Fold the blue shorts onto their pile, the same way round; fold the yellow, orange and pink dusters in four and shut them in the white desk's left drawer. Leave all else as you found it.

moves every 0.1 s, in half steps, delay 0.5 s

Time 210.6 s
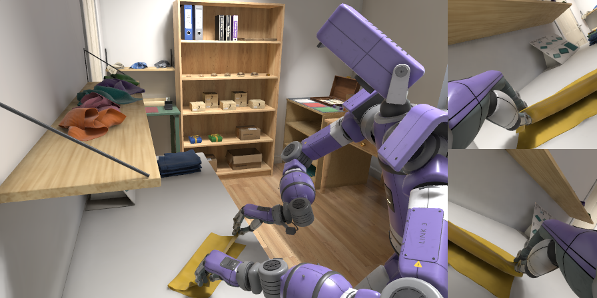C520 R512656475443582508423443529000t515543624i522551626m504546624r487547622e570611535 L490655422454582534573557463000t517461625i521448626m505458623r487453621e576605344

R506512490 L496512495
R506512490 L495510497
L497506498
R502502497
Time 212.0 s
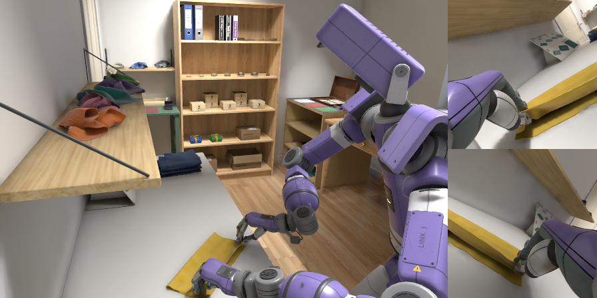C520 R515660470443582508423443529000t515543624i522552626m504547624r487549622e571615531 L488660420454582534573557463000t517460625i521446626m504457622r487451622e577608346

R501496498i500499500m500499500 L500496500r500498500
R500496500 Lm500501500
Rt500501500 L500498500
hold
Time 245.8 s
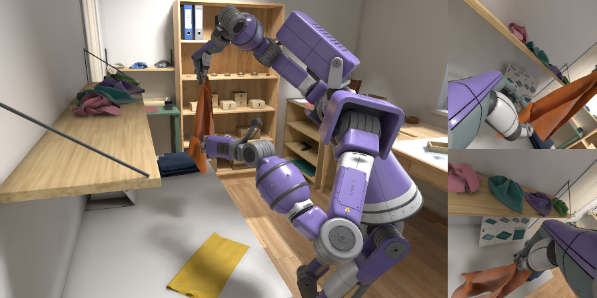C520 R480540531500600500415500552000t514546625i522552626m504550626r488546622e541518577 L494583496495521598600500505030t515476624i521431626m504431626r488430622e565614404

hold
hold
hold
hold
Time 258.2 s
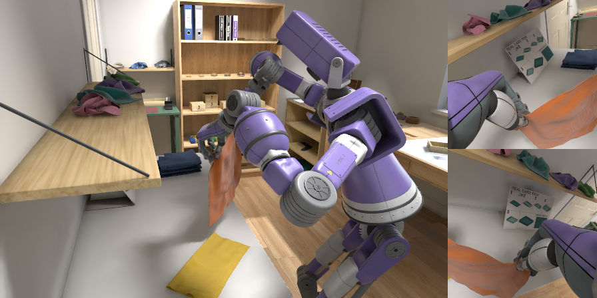C520 R511580524495599489407500537000t514546625i522551626m504550626r488546622e541534595 L493588476508596525592503461000t510460625i521456623m503450626r487453622e543582399

L500500500
hold
hold
hold
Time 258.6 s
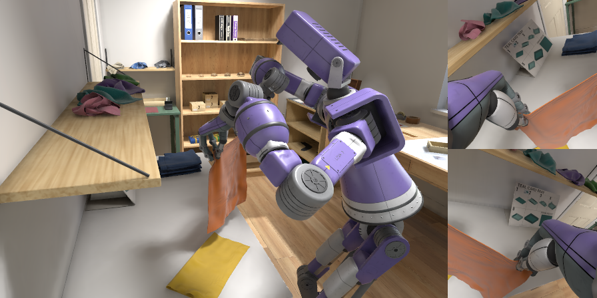C520 R515586521495599487407500536000t514546625i522551626m504550626r488546622e539535594 L494586472506599513590500456000t510460624i521456623m503450626r487453622e541579399

hold
hold
hold
hold
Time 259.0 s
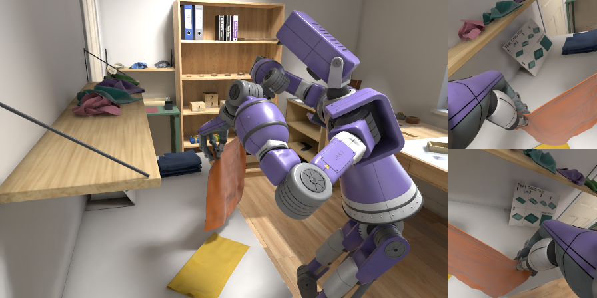C520 R515586521495599487407500536000t514546625i522551626m504550626r488546622e539535594 L494586472506599512590500457000t510460624i521456623m503450626r487453622e541579399

hold
hold
hold
hold
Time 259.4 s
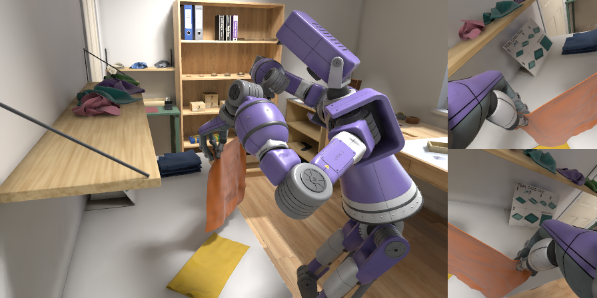C520 R515586521495599487407500536000t514546625i522551626m504550626r488546622e540535594 L494586472506599512590500457000t510460624i521456623m503450626r487453622e541579399

hold
hold
hold
R500502500 L498502499
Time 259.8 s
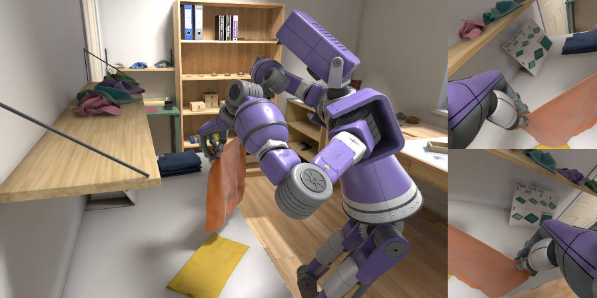C520 R515586521495599487407500536000t514546625i522551626m504550626r488546622e540535594 L494586472506599512590500457000t510460624i521456623m503450626r487453622e541579399

R496516502498500499500 L495516501
R491532504498500496500 L491532504499500497500
R487542506498500496500 L490542506499502495500
R488542505498500496500 L487540506499502495500
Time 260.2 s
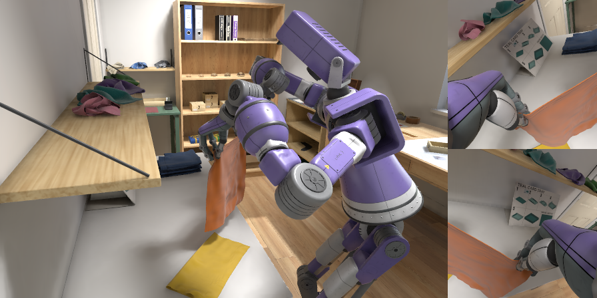C520 R515586521495599487407500536000t514546625i522551626m504550626r488546622e540535594 L494586472506599512590500457000t510460624i521456623m503450626r487453622e541579399

R488542505498500496500 L488540505498500496500
R486542504499500495500 L487540506498500496500
R482538508499500495500 L482538508498500496500
R475536511498500496500e504518514 L475538511498500496500
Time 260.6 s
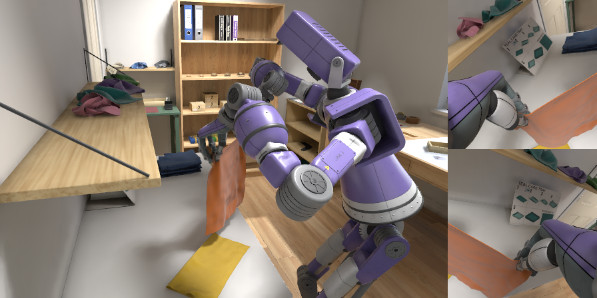C520 R514589521496599487407501536000t514546625i522551626m504551626r488546622e539538594 L493589473507599512590499457000t510460624i521456623m503450626r487453622e542581400

R471536513498498496500 L471536513498500496500
R470534512498498496500 L471534513498500496500
R466536515 L466536515499500497500
R460536516 L461538515
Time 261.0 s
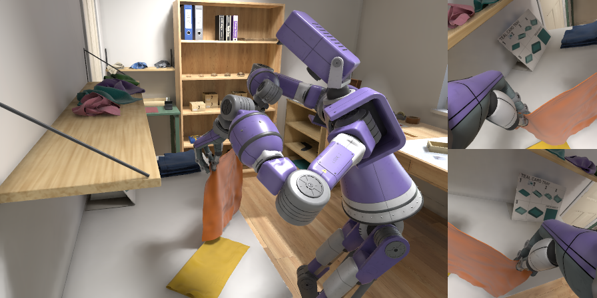C520 R512598522499599485407505536000t514546625i522551626m504551626r488546622e538544596 L491597474510599510590495456000t510460624i521456623m503450626r487453622e541584401

R459538518 L458538517
R460538516 L459538518
R459538518 L459536518
R458538517 L460538516
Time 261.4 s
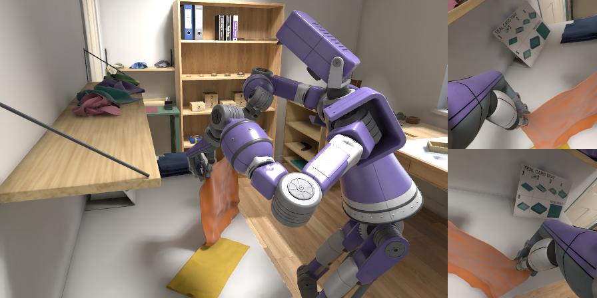C520 R506605525503599484407509535000t514546625i522551626m504551626r488546622e538548598 L485605476513599509590492457000t510460624i521456623m503450626r487453622e539587405

R458538517 L460536516
R459538515501502503500e497516498 L459538518501500503500
R459538518501502505500e498514499 L458538517
R460536516501500505500 L458538517501500505500
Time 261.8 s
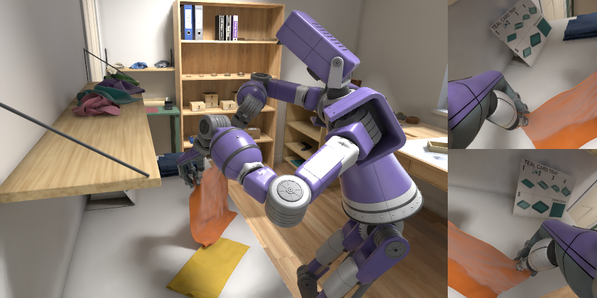C520 R498613528503599484407509535000t514546625i522551626m504551626r488546622e539554600 L477613480514599509590491456000t510460624i521456623m503450626r487453622e535591410

R459536518 L460536516
R460540516501500503500 L460540516
R458536517501500505500 L458534517501500505500
R457532519502500508500 L457530519502500508500
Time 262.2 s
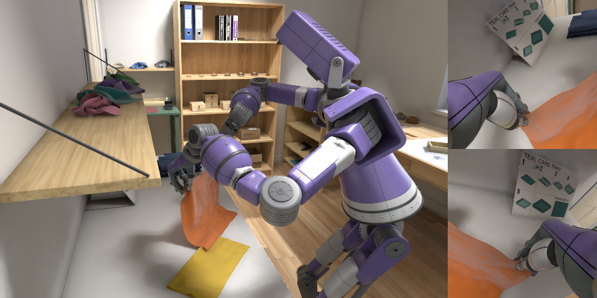C520 R490621532503599484407509535000t514546625i522551626m504551626r488546622e538558601 L469620484514599509590492456000t510460624i521456623m503450626r487453622e532594416

R457528519502500508500 L457530519502500508500
R458528517503500506500e493512489 L457528519503500506500
R456530516503500506500e493512489 L457528519505500507500
R455530518502500508500e493516489 L457530519504500509500
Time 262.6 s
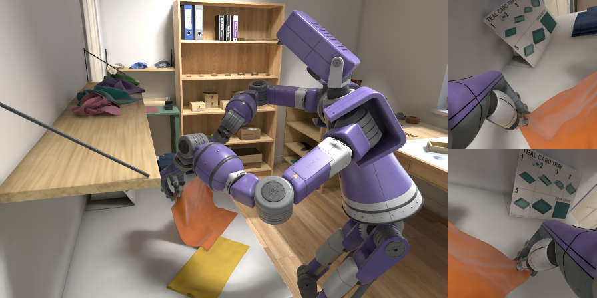C520 R480629536500599485407506535000t514546625i522551626m504551626r488546622e538563600 L459629488512599510590494456000t510460624i521456623m503450626r487453622e529597424

R457530519502500508500e494520490 L457530519502500508500
R459526518502500508500e495518488 L459526518502500508500
R474516513 L473518510
R491506504
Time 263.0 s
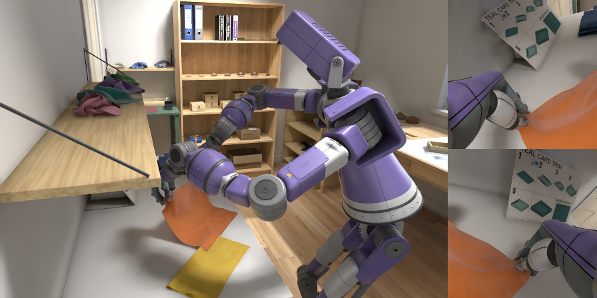C520 R472635539496599487406501535000t514546625i522551626m504551626r488546622e537566598 L452634491507599511590498456000t510460624i521456623m503450626r487453622e527599429

L500502500
R501500498
hold
R488504505501500503500 L488504505
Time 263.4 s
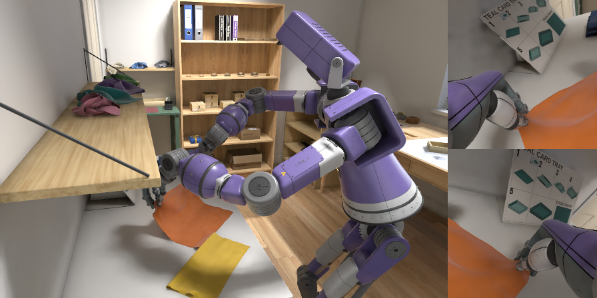C520 R463641543491599489407496535000t514546625i522551626m504550626r488546622e535569596 L442640495502599514590504456000t510460624i521456623m503450626r487453622e525600436

R475510511502500504500 L475510511501500503500
R466514515501500505500 L466512515501500505500
R464514514501500505500 L466514515501500505500
R463512516501500505500 L464514514501500505500
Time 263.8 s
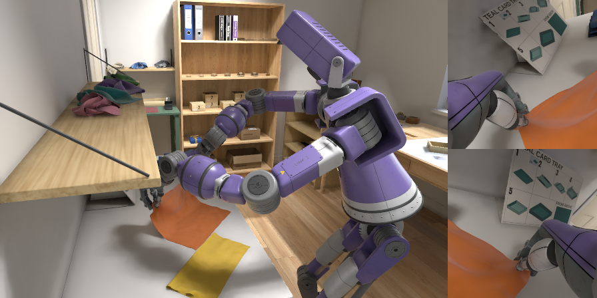C520 R462641543490599489407495535000t514546625i522551626m504550626r488546622e535570595 L441641496501599514590505456000t510460624i521456623m503450626r487453622e525600438

R467512513501500505500 L466512515501500505500
R488504505 L485504505501500505500
R515494495502500504500e500494504 L515494495502498504500
R533486487501500505500e505488515 L533488482502498504500
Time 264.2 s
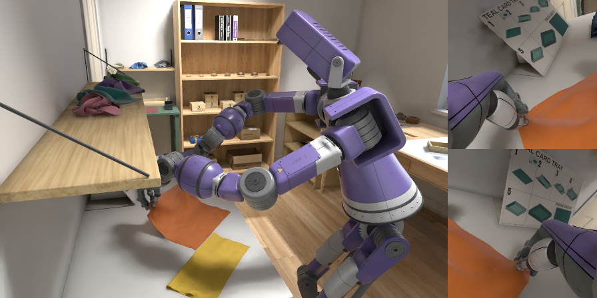C520 R458643545489599490407493535000t514546625i522551626m504550626r488546622e535572594 L437643497500599515590507456000t510460624i521456623m503450626r487453622e523599442

R537486484 L540486484501500503500
R539486485501500503500 L537486484501500503500e522512446
R537486484501500503500 L536486486501500503500
R540492484503500506500 L540494484503500506500
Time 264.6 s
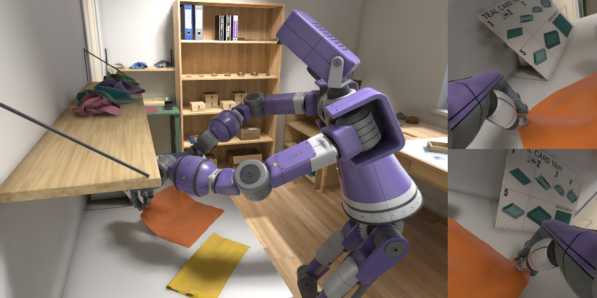C520 R452645547486599491407490535000t514546625i522551626m504550626r488546622e534573593 L431645500496599516589511456000t510460624i521456623m503450626r487453622e522598446

R541496482504500509500 L541494482504502509500
R545502482506500510500 L544502479506502510500
R542500483505500512500e503506502 L543500481506500510500
R543502481505500512500e501506498 L545502482505500512500i497516491
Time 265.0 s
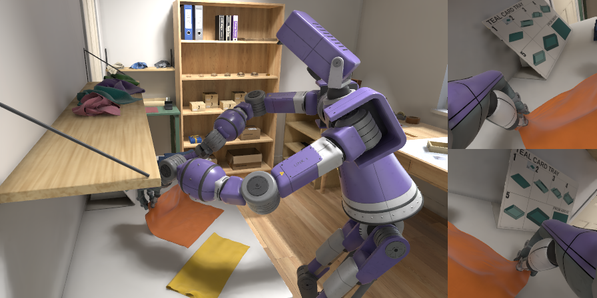C520 R459643545483598492407487535000t514546625i522551626m504550626r488546622e535572595 L438642497494598517589513457000t510460624i521456623m503450626r487453622e525601438

R541500482505500512500e499508497 L541500482506500513500
R543510481506500513500 L542510483506500513500
R540516484507500516500 L541516482505500515500
R542522483507500516500 L540520484507500516500
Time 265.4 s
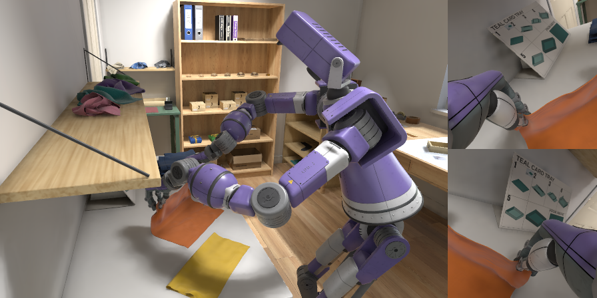C520 R467641541477597494408481535000t514546625i522551626m504550626r488546622e537573597 L446641493488597519588519457000t510460624i521456623m503450626r487453622e532605428

R540522484507500516500 L540520484507500516500
R540522484507500516500e496530479 L540520484507500516500
R540522484507500516500e495528476 L540522484507502516500
R534522485507500516500 L534526485507502516500
